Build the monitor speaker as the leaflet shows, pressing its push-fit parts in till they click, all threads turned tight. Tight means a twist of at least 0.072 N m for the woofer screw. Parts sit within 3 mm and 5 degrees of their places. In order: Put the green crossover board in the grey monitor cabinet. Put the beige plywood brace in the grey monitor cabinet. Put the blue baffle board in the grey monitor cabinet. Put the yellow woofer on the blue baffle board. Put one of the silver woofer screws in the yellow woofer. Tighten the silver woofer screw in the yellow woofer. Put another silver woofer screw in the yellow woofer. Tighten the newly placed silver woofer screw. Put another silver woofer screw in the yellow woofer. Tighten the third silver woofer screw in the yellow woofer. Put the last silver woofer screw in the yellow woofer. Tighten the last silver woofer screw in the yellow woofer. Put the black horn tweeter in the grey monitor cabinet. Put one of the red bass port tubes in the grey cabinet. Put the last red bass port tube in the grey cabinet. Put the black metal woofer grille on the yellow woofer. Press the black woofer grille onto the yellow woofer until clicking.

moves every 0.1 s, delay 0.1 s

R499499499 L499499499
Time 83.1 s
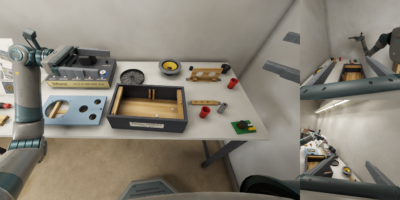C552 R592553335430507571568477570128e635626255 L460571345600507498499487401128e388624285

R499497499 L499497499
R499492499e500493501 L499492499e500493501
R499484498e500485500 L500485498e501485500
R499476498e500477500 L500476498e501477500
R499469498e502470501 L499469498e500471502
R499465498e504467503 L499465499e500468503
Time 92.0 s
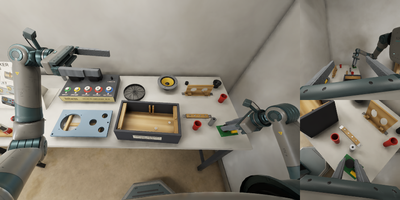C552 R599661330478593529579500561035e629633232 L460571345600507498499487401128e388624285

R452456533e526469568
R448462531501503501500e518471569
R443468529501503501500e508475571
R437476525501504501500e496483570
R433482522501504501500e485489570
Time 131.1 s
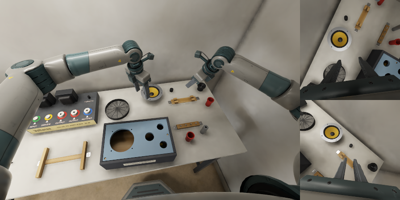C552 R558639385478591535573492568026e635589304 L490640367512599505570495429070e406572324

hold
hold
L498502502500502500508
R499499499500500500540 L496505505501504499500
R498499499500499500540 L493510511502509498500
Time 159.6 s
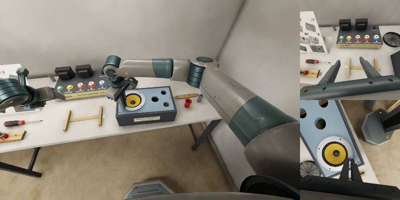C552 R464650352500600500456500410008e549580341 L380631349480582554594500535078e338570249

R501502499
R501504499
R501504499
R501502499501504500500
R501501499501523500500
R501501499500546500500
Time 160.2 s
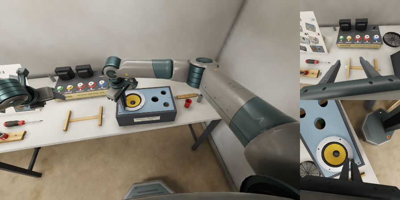C552 R464651353500600500456500410008e548581341 L380631349480582554594500535078e338570249

R500501499500564501500
R500500498500573501500
R500500498500577501500e497521493
R500500498500578500500
R500500498500578500500
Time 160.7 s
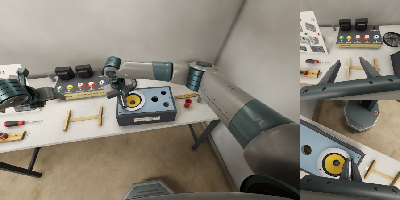C552 R464651353500600500406500466008e548585340 L380631350480582554594500535078e338570249

R500500499500578501500
R499500499500578501500e495522491
R499500499500578501500
R499500499500578501500
R499500499501578501500e492523488
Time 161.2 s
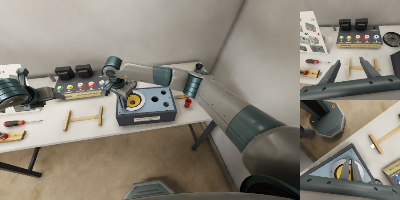C552 R464651353500600500424500564008e547593337 L380631350480582554594500535078e338570249

R499500499501578501500
R499500499501578501500
R499500500500578501500e489525485
R499500500500578501500
R500500500500578501500
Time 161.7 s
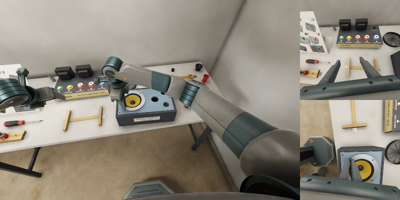C552 R464651353501600500517500598008e544602333 L380631350480582554594500535078e338570249

R500500500501578501500e486527481
R500500500501578501500
R500500500501578500500
R500500500501578500500e487516486
R500499500501579500500e492509492
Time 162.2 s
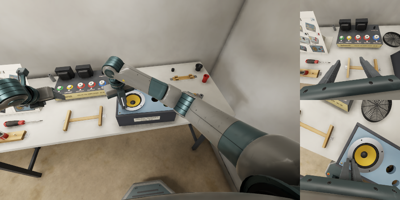C552 R464651353500600500594500534008e540612326 L380631350480582554594500535078e338570249

R500499500501579500500e497503497
R501499500501578501500e499501499
R501499500501578501500e500500500
R501499499501574500500e500499500
R501499499501555500500
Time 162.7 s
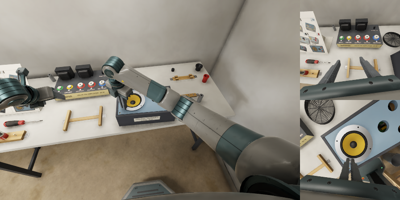C552 R464651353500600500576500436008e538614323 L380631350480582554594500535078e338570249

hold
R501499499500513500500
hold
hold
hold
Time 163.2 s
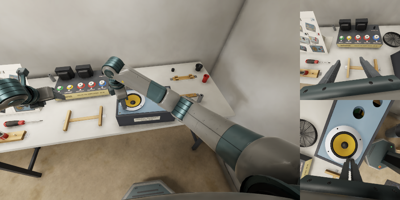C552 R464651353500600500538500407008e538614323 L380631350480582554594500535078e338570249

R500500499500500500510e502496504
R500501499500500500508e504493506
R500502499e505493506
R501502499e505493506
Re505493506
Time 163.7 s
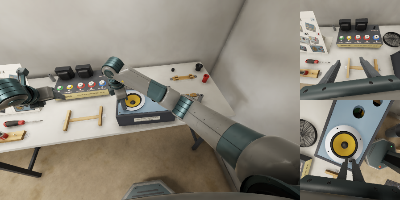C552 R464651353501600500538500407016e539613324 L380631350480582554594500535078e338570249

hold
Re503494505
R501501499500500500500
hold
hold
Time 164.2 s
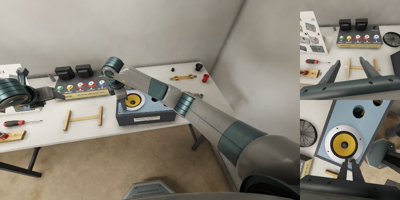C552 R464651353500600500538500407016e540611326 L380631350480582554594500535078e338570249

hold
R501499499e501496502
R501496499500496500500e504489507
R501495499500477500500e513468521
R501496499500454500500e520445534
R502497500500436500500e520439535
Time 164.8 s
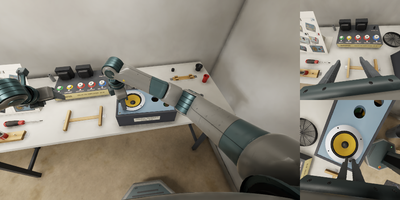C552 R464651353500600500543500410016e542608329 L380631350480582554594500535078e338570249

R503498499499427500500
R503499499499424500500
R502499499499423500500
R501499499499423500500
R501499499499423500500
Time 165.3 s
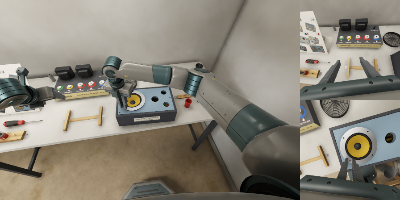C552 R464650353501600500598500480016e548589338 L380631349480582554594500535078e338569249

R501498499500423501500
R501499499500423501500
R501498499500423501500
R502499499500422500500
R502499500500422500500
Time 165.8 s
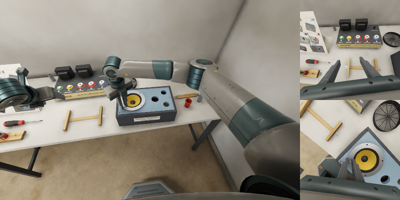C552 R464650352500600500566500575016e549582341 L380631349480582554594500535078e338569249

R501499499500422500500
R501499499500423500500
R501499499500423500500
R501499499500423500500
R501498499500423500500
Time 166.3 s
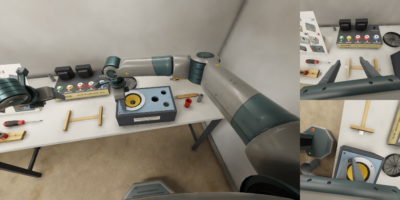C552 R464650352500600500468500595016e549576343 L380631349480582554594500535078e338569249

R501499499500423500500
R501499499500422500500
R501499499500422500500
R501499499500422499500
R501499499500423500500
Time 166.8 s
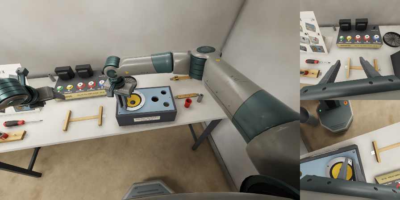C552 R464650353500600500402500520016e548571344 L380631349480582554594500535078e338569249

R501499499500423500500
R501499499500423500500
R501499499500426500500
R502499499500446500500
R501499499500468500500
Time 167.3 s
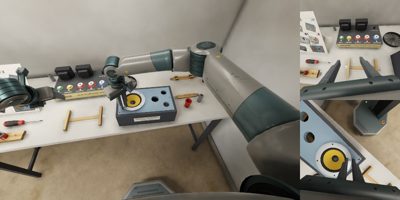C552 R464650352500600500433500425016e548568344 L380631349480582554594500535078e338569249

R501499499
hold
hold
hold
R501499499500501500484
